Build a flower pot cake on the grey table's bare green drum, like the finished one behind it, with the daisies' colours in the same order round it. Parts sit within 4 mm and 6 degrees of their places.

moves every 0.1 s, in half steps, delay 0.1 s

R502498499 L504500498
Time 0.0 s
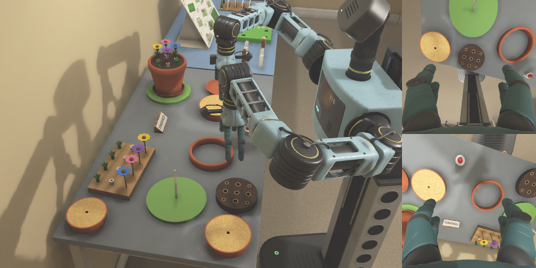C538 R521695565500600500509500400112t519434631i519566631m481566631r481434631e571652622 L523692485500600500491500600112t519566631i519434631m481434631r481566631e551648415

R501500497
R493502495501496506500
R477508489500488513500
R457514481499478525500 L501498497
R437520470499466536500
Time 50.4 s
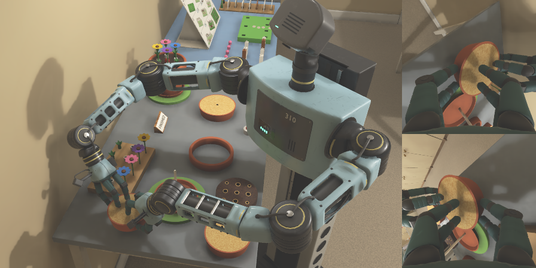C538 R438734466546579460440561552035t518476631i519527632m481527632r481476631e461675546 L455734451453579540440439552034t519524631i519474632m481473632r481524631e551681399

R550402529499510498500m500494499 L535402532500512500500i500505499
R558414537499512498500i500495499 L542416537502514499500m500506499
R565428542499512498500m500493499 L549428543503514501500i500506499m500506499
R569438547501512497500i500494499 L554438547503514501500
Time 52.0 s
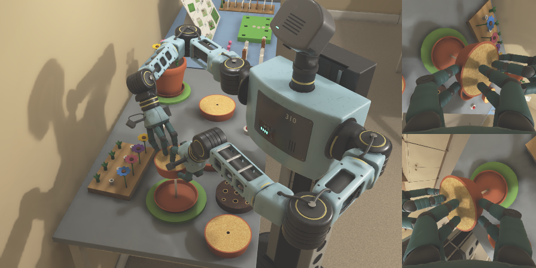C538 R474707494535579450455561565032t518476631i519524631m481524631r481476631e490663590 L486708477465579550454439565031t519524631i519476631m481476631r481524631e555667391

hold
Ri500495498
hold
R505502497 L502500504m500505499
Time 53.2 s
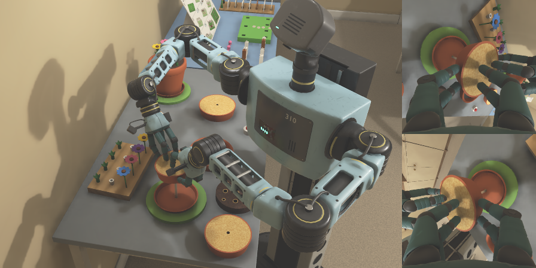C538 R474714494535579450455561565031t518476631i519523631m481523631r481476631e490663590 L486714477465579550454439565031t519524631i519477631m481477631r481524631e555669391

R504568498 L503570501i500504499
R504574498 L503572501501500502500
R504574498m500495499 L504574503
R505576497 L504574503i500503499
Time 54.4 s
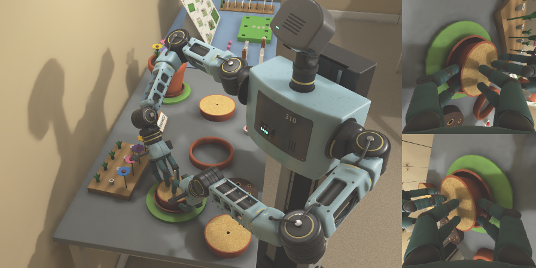C538 R474741494535579450455561565032t518476631i519524631m481524631r481476631e484666585 L486742477465579550455439565032t519524631i519476631m481476631r481524631e556683394

Ri500499499
Li500502500
hold
Ri500499500m500497499 Lm500501500
R502498504 L505498496
R496498511 L510498489
R494496514 L513498485
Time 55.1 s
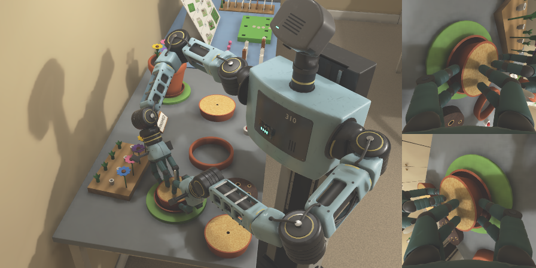C538 R474742494535579450455561565032t518476631i519524631m481524631r481476631e484666585 L486742477465579550455439565031t519524631i519477631m481476631r481524631e556684393

R492494515i500500501m500499500 L515496484i500500501m500500501
R492476515m500502501 L513476485i500498500m500499500
R493450512i500501500 L512450488e508468485
R495416509e527488520 L509416491m500499500e505472491
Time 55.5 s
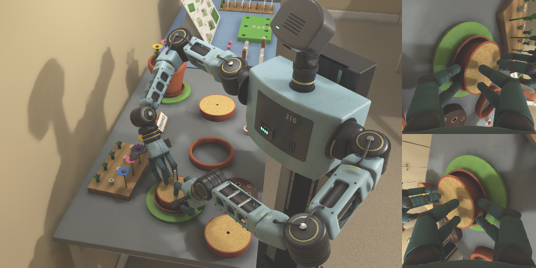C538 R473741496535579450455561565031t518476631i519523631m481522630r481476631e485666586 L488741474465579550455439565030t519524631i519477631m481477631r481524631e559683391

R500388504 L506388495i500499500e500442487
R502370495m500501500 L505370493e501430484
R501362484500498500500 L504362485e502426486
R500382453 L502382454500498500500
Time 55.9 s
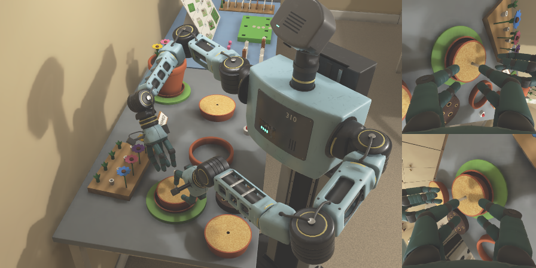C538 R472727498534579450455561565032t518476631i519524631m481523631r481476631e490664590 L489728473465579550455439565032t519524631i519476631m481476631r481524631e559675389

R499414414499496498500 L500414418
R496460382499496498500 L500460385500496500500
R497500364499496498500 L500498367
R506530361500496500500 L512530363502496499500
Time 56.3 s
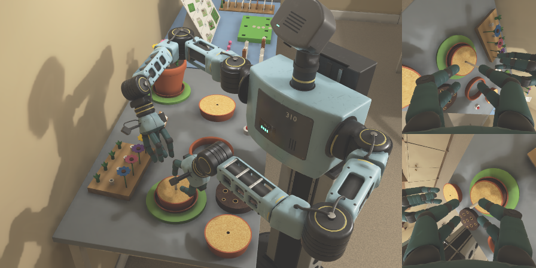C538 R471709487536579450454561564032t518476631i519524631m481524631r481476631e482664584 L489709462464579549454439564032t519524631i519476631m481476631r481524631e565668383

R522550367498496501500 L526550370500496500500
R549560385498496501500 L555562389500494500500
R577566407498496501500 L583566409
R603564437498496501500 L608564439500494500500
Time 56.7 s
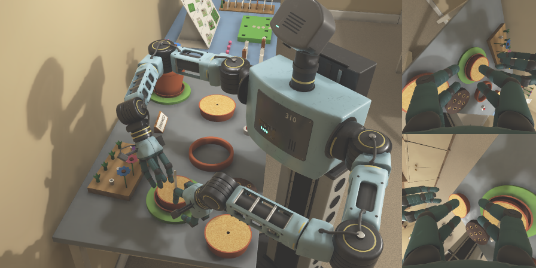C538 R473716465538579452453561563032t518476631i519524631m481524631r481476631e468668566 L491716440463579549453438563032t519524631i519476631m481476631r481524631e580672377

R621562466498496501500 L625560469
R631558490498496501500 L633556491499496498500
R635554504498496501500 L639554506499496498500
R625550511 L630552511
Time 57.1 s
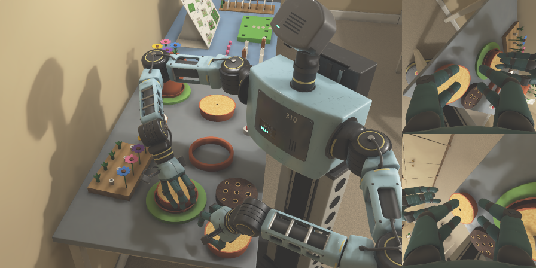C538 R490726456538579453451561562032t518476631i519524631m481524631r481476631e465672558 L510726432461579548451438561032t519524631i519476631m481476631r481524631e601676373

R612546511e494522474 L613548514
R579532508497498499500e495514480 L581534512
R545518505 L546520507
hold
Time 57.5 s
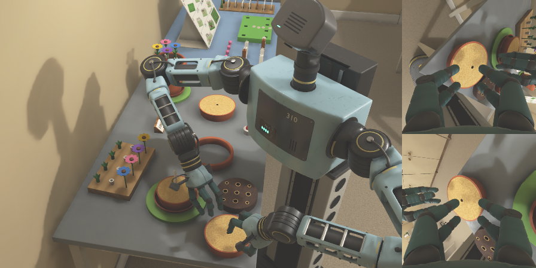C538 R508734457538579453450561561032t518476631i519524631m481524631r481476631e464676555 L528733433460579547450438561032t519524631i519476631m481476631r481524631e619676375

hold
L502500504
hold
hold
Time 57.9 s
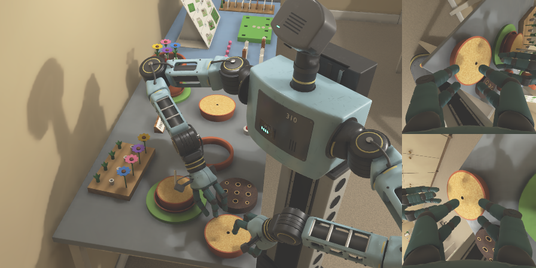C538 R511735458539579452450562560032t518476631i519524631m481524631r481476631e464676554 L531735434461579547450439561032t519524631i519476631m481476631r481524631e621676376

hold
R499500503 L501500502
R499502503 L499500503
hold
L501500502
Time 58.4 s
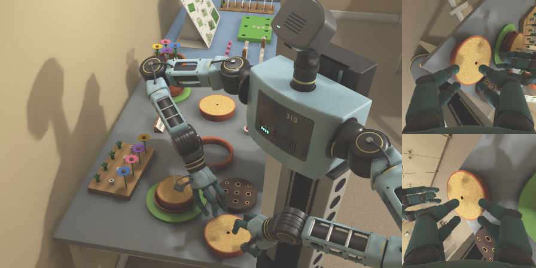C538 R511735458539579452450562560032t518476631i519524631m481524631r481476631e464676554 L531735434461579547450439561032t519524631i519476631m481476631r481524631e620676376

hold
hold
R501518502t500494500i500506500m500506500r500494500 L498520501t500506500i500494500m500494500r500506500e492502497
R502538499502500499500 L496540502500498500500e486510498
R504554498 L495554503e481516498
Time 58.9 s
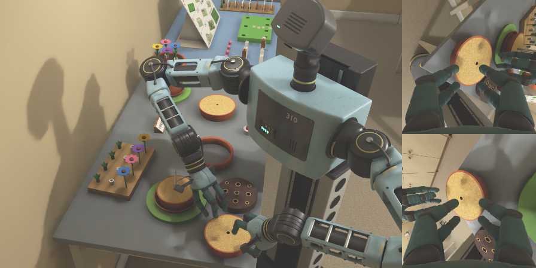C538 R511737458539579452450562560037t518473631i519526631m481526631r481474631e464676554 L531737434461579547450439561037t519527631i519474631m481474631r481526631e620676376

R505556497 L495556504
R505548497 L496548506
R507536497 L495536509
R508522494 L494522510
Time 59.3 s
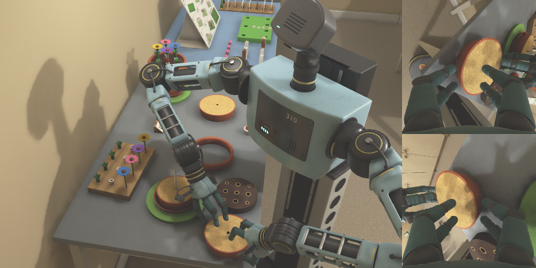C538 R511746457540579453450561561044t518470631i519530631m481530631r481470631e464680552 L530746434461579547449438560043t519530631i519470631m481470631r481529631e617679375

R509510491 L492512511
R509504491 L492504511
R511500490 L493498512
R508490494 L495490509
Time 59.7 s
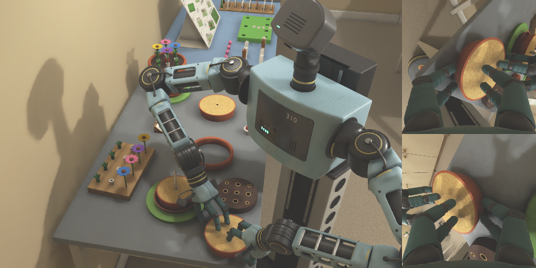C538 R513748455540579453450561561044t518470631i519530631m481530631r481470631e463682549 L529748436461579547449439560043t519530631i519470631m481470631r481530631e614681375

R506480495 L497480508
R505462497 L498462505
R504442498 L498444505m500503500
R494420501i500496500m500496500 L488420508i500503500m500504500
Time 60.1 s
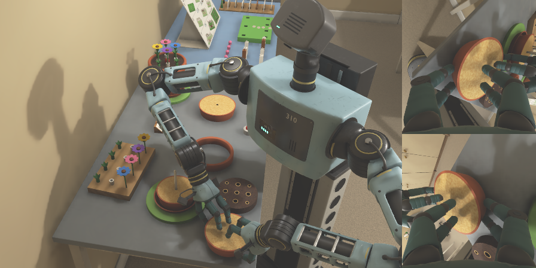C538 R513744455539579453450561561047t518470631i519533631m481533631r481470631e463681549 L528744437461579547449439560046t519530631i519467631m481467631r481530631e614680375

R480404505m500496499 L475406512i500504500m500505500
R457400512i500495500m500495499 L451398519
R435404518 L430402525i500505500m500507499e419474488
R416412525i500494500m500494500 L411410532i500506500m500507499
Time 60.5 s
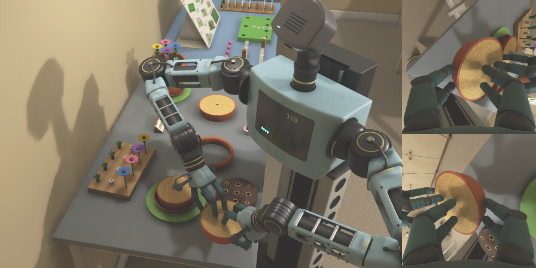C538 R509730456539579453450561561047t518470631i519533631m481533631r481470631e463676552 L523730438461579547449439561046t519530631i519467631m481467632r481530631e611677374

R405420528m500494499 L398420538m500508499
R402428536i500493499m500493499 L393428545i500507499
R404432544 L395432555m500508499
R413434560i500492499m500493499 L407434569i500507499
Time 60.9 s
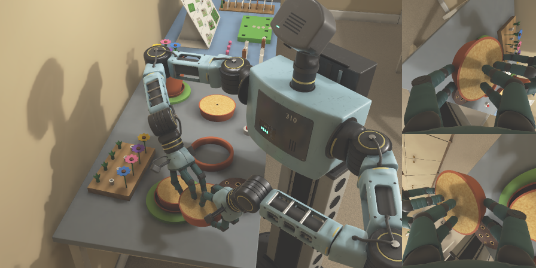C538 R493717461539579453450561562046t518470631i519532632m481532631r481470631e466670562 L507717444461580547449440561046t519530631i519468631m481468631r481530631e593673373

R426436573i500492499m500493499 L419434586i500508499m500509499
R443438590m500492500 L433438601
R456444601i500492499 L447442612m500509499e395466549
R464456609i500491498m500491499 L455456619i500508499
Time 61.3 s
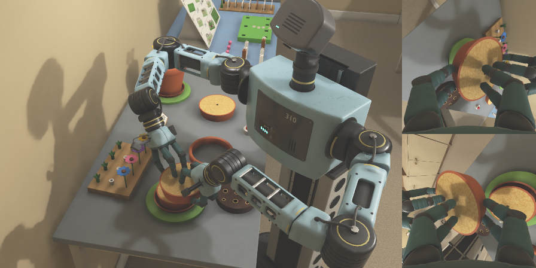C538 R481708472539579453450561561046t518470631i519532631m481532631r481470631e472666573 L495709455462580546448440561045t519530631i519468631m481468631r481530631e574670379

R470476608 L461476621m500510499
R478510588 L470510599i500509499
R487536560i500491499m500491499 L478536570
R497538530i500491499 L488536539
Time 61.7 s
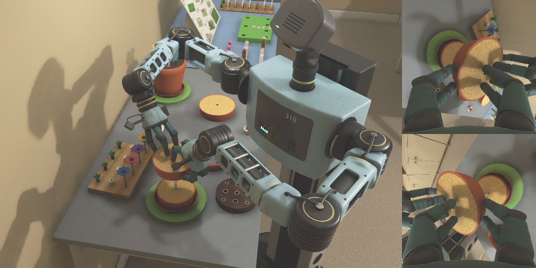C538 R474705491539579453450561561045t518470631i519531631m481531631r481470631e484664585 L488705475461580546448440561045t519530631i519469631m481469631r481530631e558665389

R503524510500498500500m500491499 Lm500510498
hold
Rm500490499 L501500506
hold
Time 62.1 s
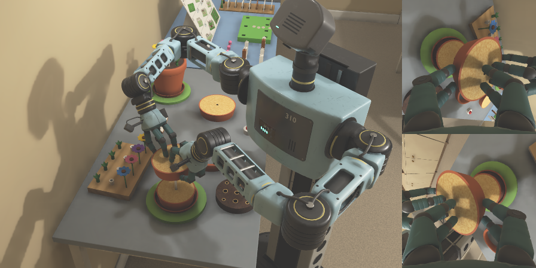C538 R473709494539580454449561561044t518470631i519530631m481530631r481470631e487663588 L487709477461580546449439561044t519530631i519470631m481470631r481530631e555667391

Li500508498m500509499
Ri500492499m500492498
L501500502
R509504496 L501504502i500507499
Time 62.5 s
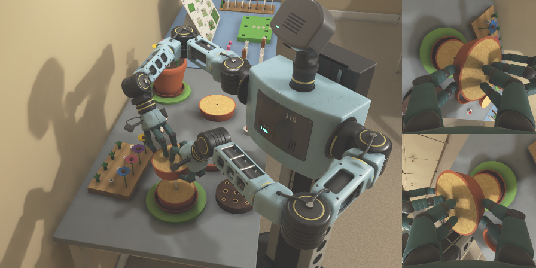C538 R473709494539580454449561561043t518470631i519529631m481529631r481470631e487663588 L487709478461579546449439561043t519530631i519471631m481471631r481530631e555667391

R511510495 L503510501
R509516496m500493499 L503516501i500506499m500507499
R509520496i500494499 L502520504
R507522497m500494499 L502522504m500506499
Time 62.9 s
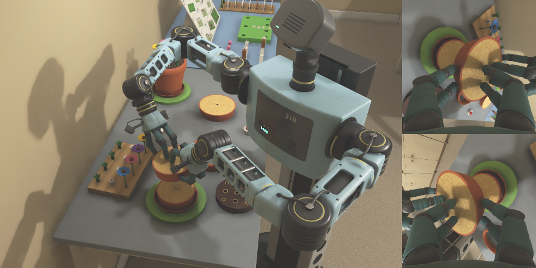C538 R474711494539580454449561561042t518470631i519529631m481529631r481470631e487663588 L487711478461579547449439561042t519530631i519472631m481472631r481530631e555668391

R507526497 L501524502i500505500
R507538497i500495499 L501538502
R507554497 L501554502m500505500
R505566497m500495500 L501566502i500504500
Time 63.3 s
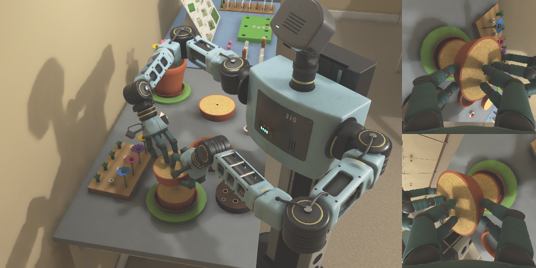C538 R474716494539579454449561561043t518470631i519529631m481529631r481470631e486664587 L487717478461579547449439561042t519530631i519471631m481472631r481530631e555671391

R505570497 L501572502
R506568499i500496500 L501568502m500505499
R506560499m500495500 L501560502m500505499
R506546499 L501544502
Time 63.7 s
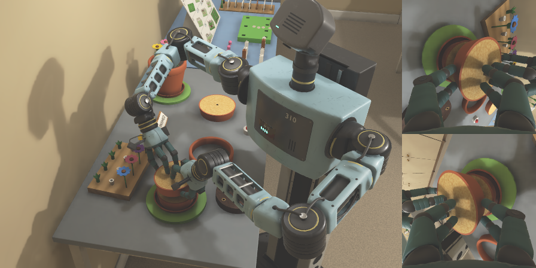C538 R474728494540579454449561561043t518470631i519529631m481529631r481470631e485665586 L487728478461579547449439560043t519530631i519471631m481471631r481530631e556676392

R505532497m500495499 L502530504i500504499
Ri500496499 L501516502
R505506497m500495499 Lm500504499
Rm500496499
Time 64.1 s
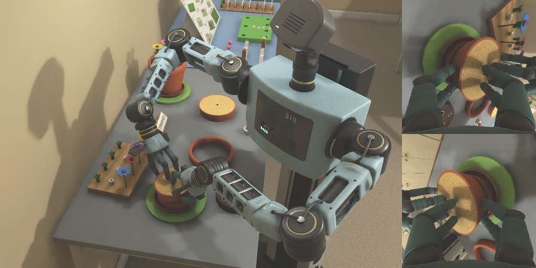C538 R474733494540579454449561561043t518470631i519529631m481529631r481470631e483665585 L487733478461579547449439560043t519530631i519471631m481471631r481530631e556680393

hold
hold
R498498505 L508498494i500503499
R493498512i500497500 L516498488
R488496517 L518496482
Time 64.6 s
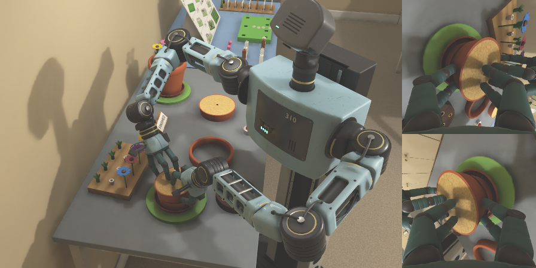C538 R474733494539579453449561561043t518470631i519529631m481529631r481470631e483665585 L487733478461579547449439560042t519530631i519471631m481471631r481530631e556680392

R488490517i500501500m500501500 L520492481i500499500m500500501
R489468514i500503500m500503500 L516468483i500497501m500497501e511476486
R491444513e515496513 L514444487
R495430509e516496515 L510430493m500497500
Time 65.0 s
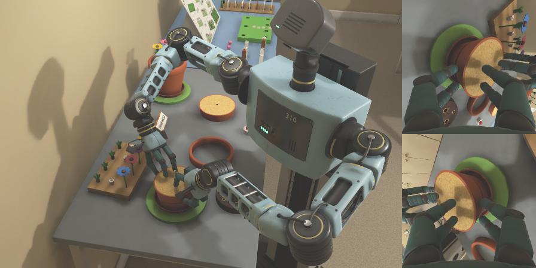C538 R471732496540579453449561561042t518470631i519528631m481527631r481470631e485665586 L489732475460579547449438560041t519530631i519472630m481473631r481530631e559679390

R500428504m500502501e512498512 L507430497
R503434501e508498507 L504434498
R502442499 L503442501
R502462499 L503462501
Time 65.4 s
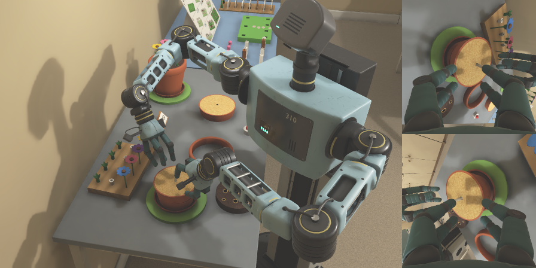C538 R471720498539579453449561561044t518470631i519530631m481530631r481470631e488664588 L490721474460579547449439560043t519530631i519471631m481470631r481530631e560673388

R502478499
hold
hold
hold
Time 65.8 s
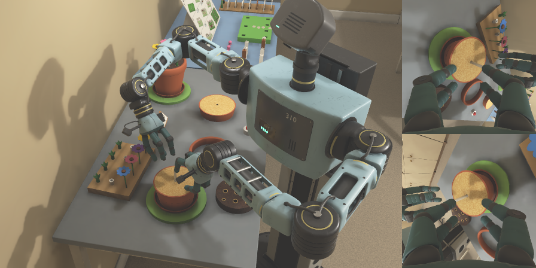C538 R470716498539579453449561561044t518470631i519530631m481531631r481470631e488664589 L490716474460579547449439560043t519530631i519471631m481470631r481530631e559670388

hold
hold
R504500498 L504498498
R505498497
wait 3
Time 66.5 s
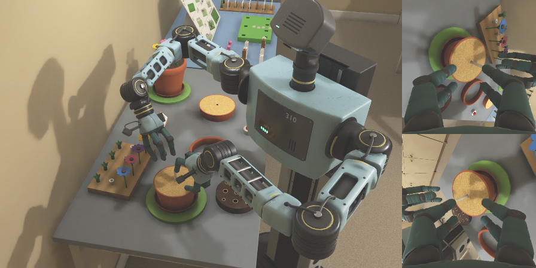C538 R471716497539579453449561561044t518470631i519530631m481531631r481470631e488664589 L490716474460579547449439560043t519530631i519471631m481470631r481530631e560670388

B499500500
B495496496
B486490488
B475483479
B466477472
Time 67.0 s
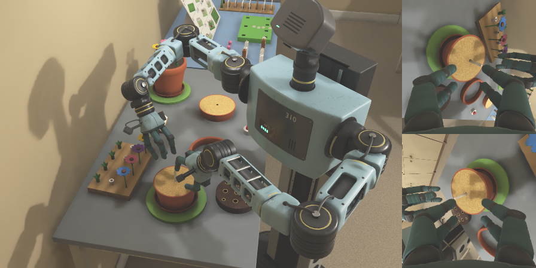C538 R471716501539579453450561562044t518470631i519530631m481531631r481470631e490664593 L491716477461579548450438561043t519530631i519471631m481470631r481530631e559670391

B458472466
B452468461
B448466457
B447465456
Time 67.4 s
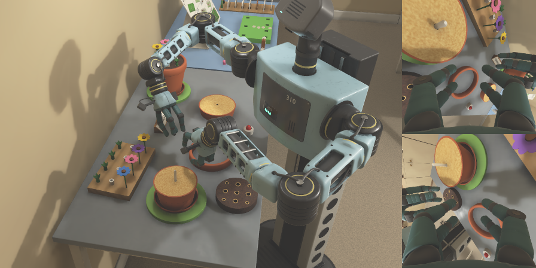C538 R479715533534579449457561566044t518470631i519530631m481531631r481470631e507664622 L496716507466579551456439566043t519530631i519471631m481470631r481530631e555670414

B447466456
B449467458
B454470462
B461474468
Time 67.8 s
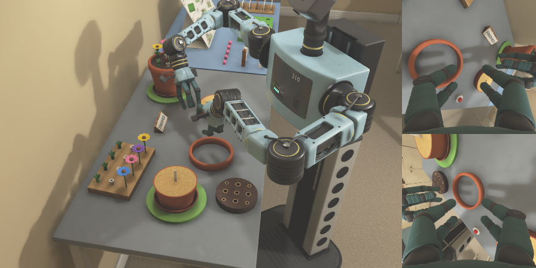C538 R494716572527579445466561571044t518470631i519530631m481531631r481470631e533664656 L507716544473579555465439571043t519530631i519471631m481470631r481530631e553670443

B469479474
B478485482
B488492490
hold
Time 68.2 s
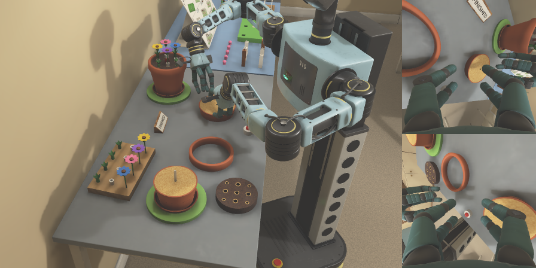C538 R506715595522579443472561574044t518470631i519530631m481531631r481470631e550664675 L516716566478579557471439574043t519530631i519471631m481470631r481530631e554670461

hold
hold
hold
hold
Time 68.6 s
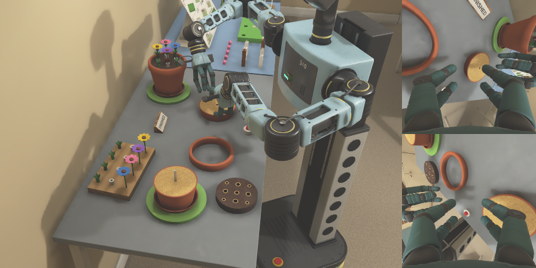C538 R506716595522579443472561574044t518470631i519530631m481531631r481470631e552664676 L516716566478579558472438573043t519530631i519471631m481470631r481530631e554670463

hold
hold
hold
R511512528500508500500 L504514522500508500500
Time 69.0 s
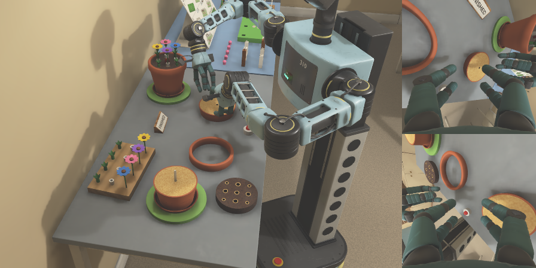C538 R506715596522579443472561574044t518470631i519530631m481531631r481470631e552664676 L517716567478579557472439574043t519530631i519471631m481470631r481530631e554670463

R522528560500516500500 L506528548500516500500
R534546593500526500500 L509544573500526500500
R541556609500534500500 L507554583501534502500
R547564615500538500500 L502562588501540502500
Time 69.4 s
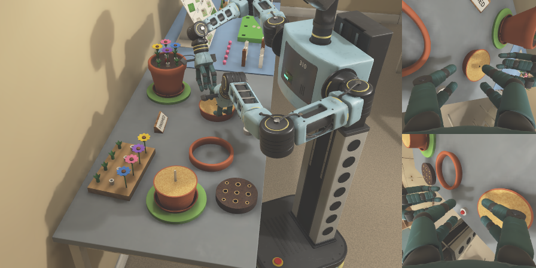C538 R508719603518579441478561576044t518470631i519530631m481531631r481470631e561662678 L517720573483579559477439576043t519530631i519471631m481470631r481530631e551673468

R548566612501540502500e618480496 L499566585501540502500
R544562601503534501500 L501564580501534502500
R536556585503526501500 L502556568501526502500
R524538555502516499500 L502538546501516502500
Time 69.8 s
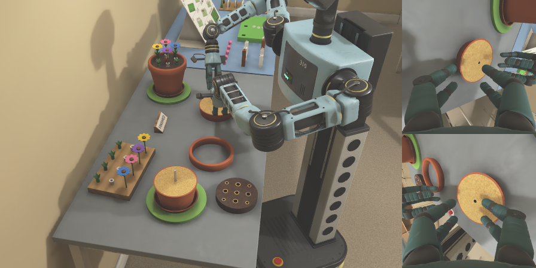C538 R515730622504579438494562578044t518470631i519530631m481531631r481470631e581658678 L518730588496579561494439579043t519530631i519470631m481470631r481530631e547680482

R513520527 L502520523
hold
L502500499
hold
